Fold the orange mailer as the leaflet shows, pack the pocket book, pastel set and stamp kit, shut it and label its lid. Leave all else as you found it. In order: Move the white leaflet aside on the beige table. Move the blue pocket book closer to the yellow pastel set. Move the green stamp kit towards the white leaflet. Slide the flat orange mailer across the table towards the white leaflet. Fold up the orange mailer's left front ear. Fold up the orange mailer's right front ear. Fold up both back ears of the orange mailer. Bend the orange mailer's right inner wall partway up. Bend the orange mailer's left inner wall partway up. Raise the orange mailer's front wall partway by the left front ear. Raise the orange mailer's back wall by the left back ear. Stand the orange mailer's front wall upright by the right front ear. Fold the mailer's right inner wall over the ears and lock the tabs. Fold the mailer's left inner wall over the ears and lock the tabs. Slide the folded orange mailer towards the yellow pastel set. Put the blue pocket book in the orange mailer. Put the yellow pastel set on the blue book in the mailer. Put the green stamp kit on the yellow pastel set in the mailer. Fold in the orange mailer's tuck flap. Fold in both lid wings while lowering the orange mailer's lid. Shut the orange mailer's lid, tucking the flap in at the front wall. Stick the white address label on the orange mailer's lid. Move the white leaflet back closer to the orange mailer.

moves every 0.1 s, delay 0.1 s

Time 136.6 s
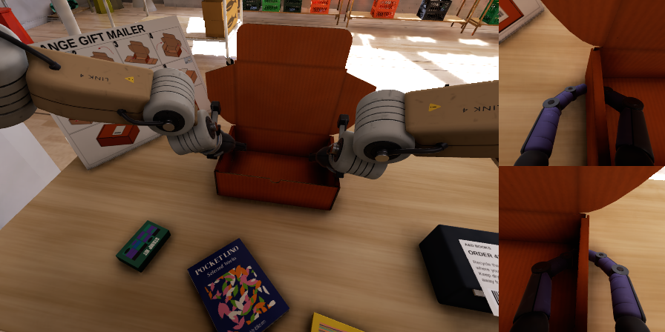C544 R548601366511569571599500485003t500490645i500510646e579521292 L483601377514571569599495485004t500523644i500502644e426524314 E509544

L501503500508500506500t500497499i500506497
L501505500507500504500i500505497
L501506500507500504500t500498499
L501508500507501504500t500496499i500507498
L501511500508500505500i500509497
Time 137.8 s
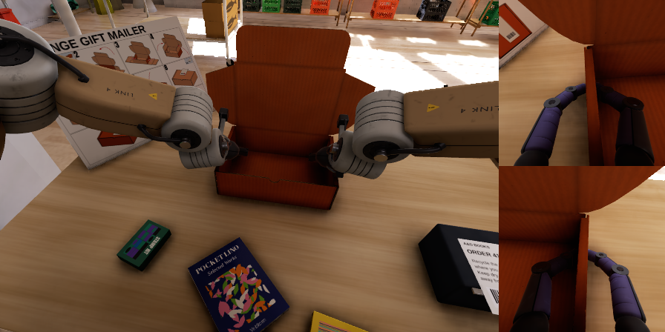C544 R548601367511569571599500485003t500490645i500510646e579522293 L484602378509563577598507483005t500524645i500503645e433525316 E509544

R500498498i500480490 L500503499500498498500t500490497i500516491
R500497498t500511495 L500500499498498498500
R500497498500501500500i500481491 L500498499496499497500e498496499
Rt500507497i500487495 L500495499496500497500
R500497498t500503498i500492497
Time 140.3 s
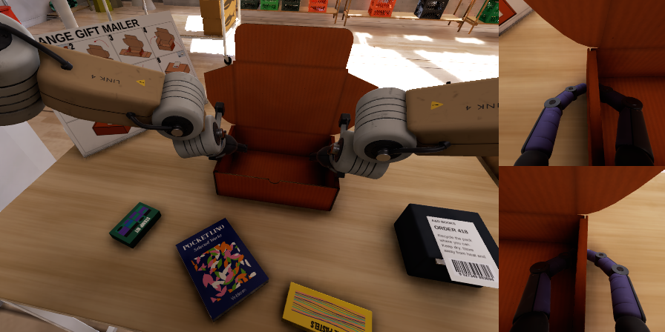C544 R548600365512569571599500484005t500488645i500510646e579520291 L483601377512569571599500484005t500524645i500502646e430522314 E509544

Rt500506498i500491496 B485487500
Rt500505499i500493497
Rt500505498i500491496
Rt500506498
Rt500504498i500492497
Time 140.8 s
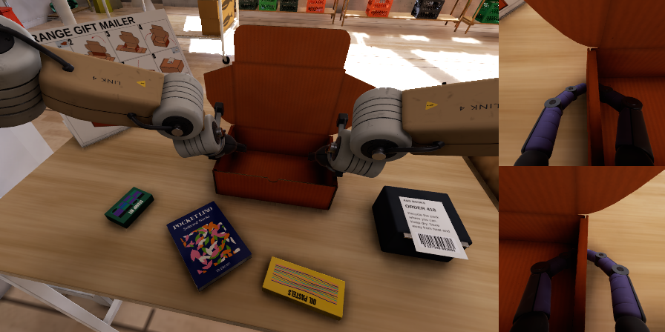C545 R548601366512570571599500484005t500488645i500510646e579521291 L483601378512570571599500484005t500524646i500502646e430523314 E509544

hold
hold
hold
Rt500503499i500495498 Lt500497499i500505497
R500498498500501500500t500501500i500499500 L500498499500501500500t500499500i500501500
R500498498500502500500t500498500i500502500 L500498499500502500500t500502500i500498500
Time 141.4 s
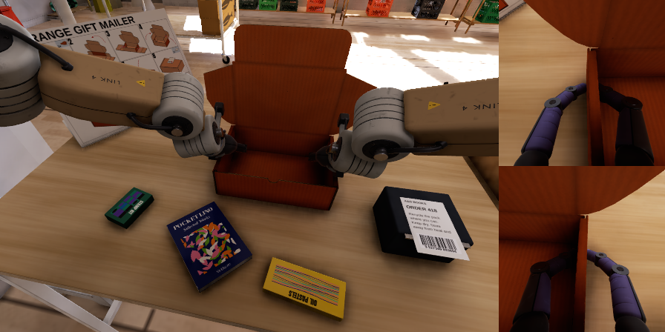C544 R548601365512569571599500484005t500488645i500510646e578521292 L483601377512569571599500484005t500524646i500502646e430523314 E509544

R499497498t500496500i500504500 Lt500504500i500496500
R499498498500501500500t500493500i500507500 L499498499500501500500t500507500i500491500
R500497498t500488500i500514500 L500497499t500512500i500474500
Rt500491500i500511500 L500497499t500507500i500477500
R501496499 L500496498t500501500i500483500
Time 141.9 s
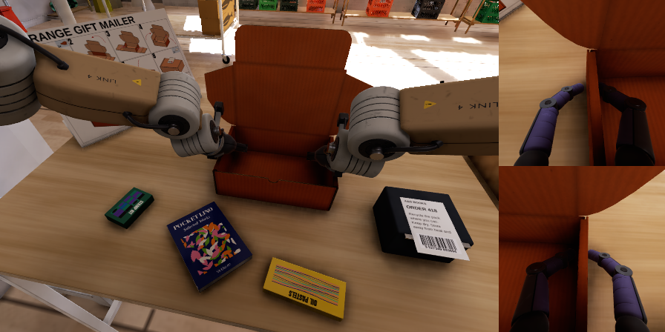C544 R548600365513570571598500482020t500480646i500517646e577521292 L483601377513569571598500482022t500531646i500492646e429522314 E509544

R500490497499500500500 L502489496499500500500t500494500
R499482494497500501500 L505481492497500501500t500491500
R499473488496500501500 L505472486496500501500
R498467482495500501500 L503466481495500501500
R497463474495501501500 L498462475494500501500
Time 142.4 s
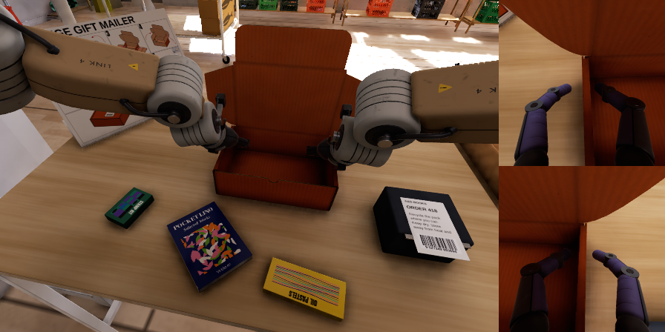C544 R547594363512572568598500482033t500475646i500525646e579516290 L485594375513572568598500482035t500527646i500476646e429518313 E509544

R497463471495501501500 L494463472495500501500
R498474480 L495474480497500501500
R499490492498500500500 L498490492
hold
hold
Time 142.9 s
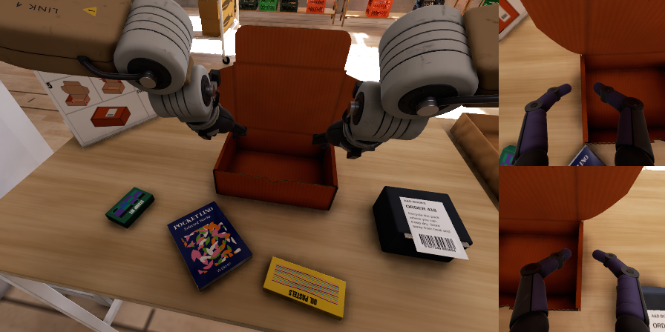C544 R546580354512576564598500482033t500475646i500525646e581506286 L483580365512576564598500481034t500526646i500476646e426507310 E509544

R501497488498500500500 L495491477492494500500t500506500i500493500
R502495476497499500500 L491483456486489499500t500518500i500481500e504476488
R504493469496499501500e509487491 L493481444484486498500t500529500i500470500e508465481
R504493467496499501500e506481488 L497486442485485498500t500535500i500463500e513463477
R504493464495500501500e507482487 L500497443486484497500t500531501i500466500e513473481
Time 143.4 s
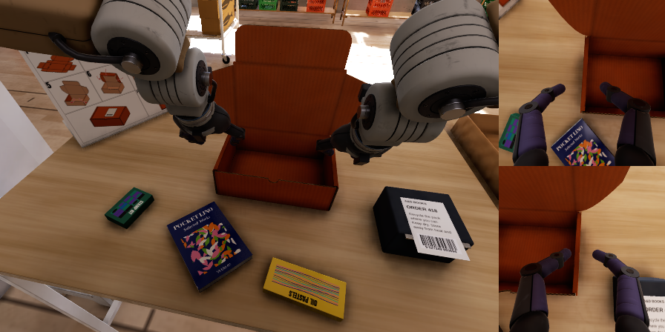C544 R547579346511579561598500483033t500475646i500525646e583502284 L481576351507585553600496493065t500542646i500460647e427499305 E509544

R504493461494499501500e509484487 L501507444487482496500t500518500e512486489
R504492460494499501500e507481484 L497518447489478498500t500508500i500489499e519493492
R504492461494499501500e506480482 L493526450491473502500t500505499e531497494
R503493462494500500500 L495530453498469506500t500503499e553499489
R503493467494500500500 L499529458504470508500e565506486
